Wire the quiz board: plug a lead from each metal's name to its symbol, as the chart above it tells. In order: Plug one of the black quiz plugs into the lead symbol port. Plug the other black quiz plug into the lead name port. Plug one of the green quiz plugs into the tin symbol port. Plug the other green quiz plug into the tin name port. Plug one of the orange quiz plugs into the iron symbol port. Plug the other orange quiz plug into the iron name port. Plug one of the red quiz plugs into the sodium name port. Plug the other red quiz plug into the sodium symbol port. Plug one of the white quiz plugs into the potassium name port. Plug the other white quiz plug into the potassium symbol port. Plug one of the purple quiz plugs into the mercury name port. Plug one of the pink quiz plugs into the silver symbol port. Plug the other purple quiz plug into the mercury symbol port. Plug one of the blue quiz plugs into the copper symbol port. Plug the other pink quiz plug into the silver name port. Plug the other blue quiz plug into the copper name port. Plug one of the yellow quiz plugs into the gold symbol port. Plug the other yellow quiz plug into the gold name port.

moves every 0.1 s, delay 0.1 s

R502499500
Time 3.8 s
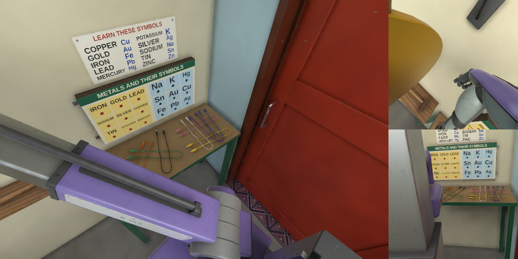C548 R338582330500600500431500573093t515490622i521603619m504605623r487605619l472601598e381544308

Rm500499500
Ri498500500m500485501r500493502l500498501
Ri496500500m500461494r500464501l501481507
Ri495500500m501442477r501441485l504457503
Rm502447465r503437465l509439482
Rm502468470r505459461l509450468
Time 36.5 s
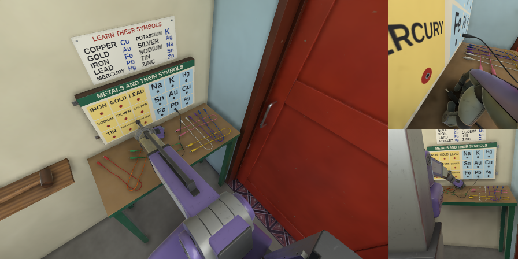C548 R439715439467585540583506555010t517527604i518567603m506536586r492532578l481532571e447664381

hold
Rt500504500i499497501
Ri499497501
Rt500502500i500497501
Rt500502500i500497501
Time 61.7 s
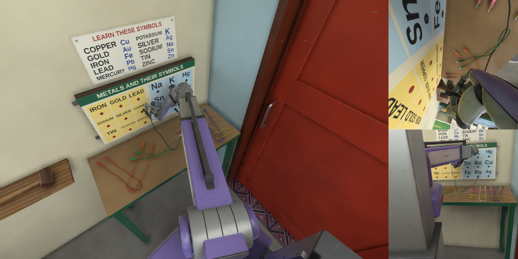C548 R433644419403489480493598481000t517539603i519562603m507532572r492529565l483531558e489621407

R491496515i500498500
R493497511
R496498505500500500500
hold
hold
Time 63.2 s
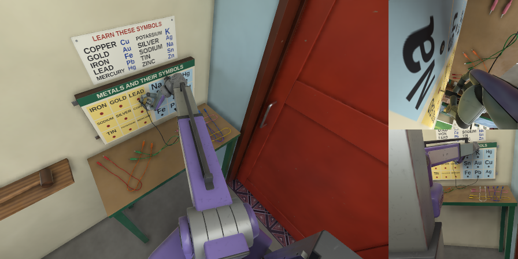C548 R428641429402490480494598480000t518540603i519562604m507532570r492529565l483531557e484618416

R499500502
Rt501506497i501494497
R499500501t501507496i501493496
Rt502509495i502491496
Rt502510494i502490495
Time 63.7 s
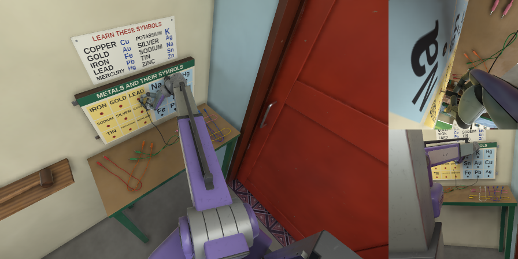C548 R427641429402490481494598480000t517540603i519562604m507532570r492529565l483531557e484618417

R500499499t502512492i502488493
R502499496t503513492i502488493
R503499495
Rt502510494i502492496
Rt501506496i501496498m500500499l500500499
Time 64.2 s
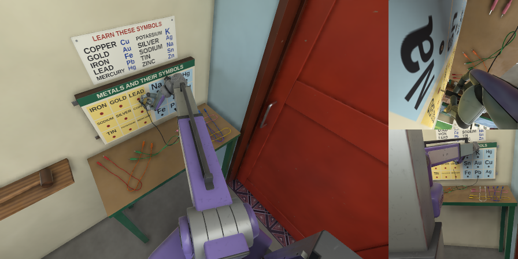C548 R428641428402490481494598480000t517540604i519561603m507532570r492529565l483531557e485618415

hold
Rl501500500
Rt501506497l501500501
hold
hold
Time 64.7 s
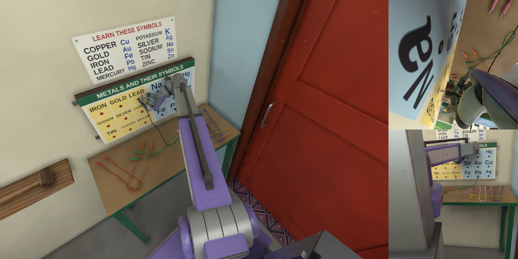C548 R428641428402490481494598480000t517540604i519561604m507532569r492529564l483531556e485618415

hold
R501499499
hold
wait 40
R499500498
R498501497
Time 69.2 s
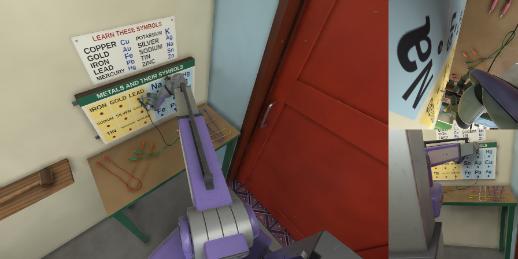C548 R428641428402490481494598480000t517540604i519561604m507532569r492529564l483531556e485618415

R497501498
R498500501
R498499504
R498499504
R498499502
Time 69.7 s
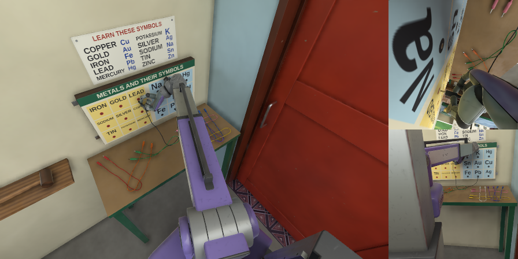C548 R427642428402490480494598480000t517540604i519561604m507532569r492529564l483531556e483619416

hold
Rt502507496i501493497m500500501
Rt502509495i501492496
Rt502510494i501491496
Rt503512492i502489494
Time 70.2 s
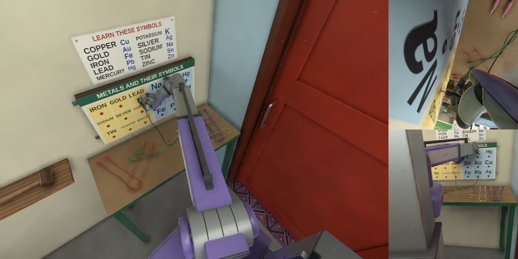C548 R426642429402490481494598480000t516540603i519561603m507532570r492529564l483531556e483619416

R501499498t503514491i503488493
R503499496
R503499496t503513492i502489494
Rt502509494i498494497m500500499
Rt502506496i497497500
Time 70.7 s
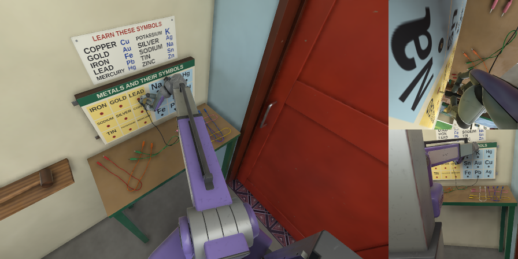C548 R427642428402490481494598480000t517540604i522559602m507532570r492529564l483531556e484619415

R501499499
Ri499496498
hold
R500500499
hold
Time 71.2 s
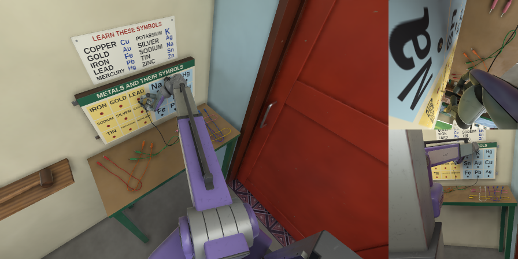C548 R427642428402490481494598480000t517540604i519561604m507532569r492529564l483531556e484619415

R499501498
R498500499
R498500501
R498499503
R498499503
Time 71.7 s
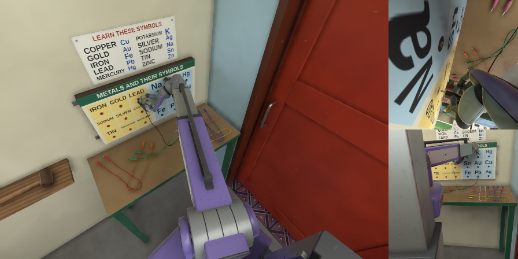C548 R426642428402490480494598480000t517540604i519561604m507532569r492529564l483531556e483619415

hold
hold
R500499500t501508495i501494497m500500501
Rt501507496i501495498
R500499501
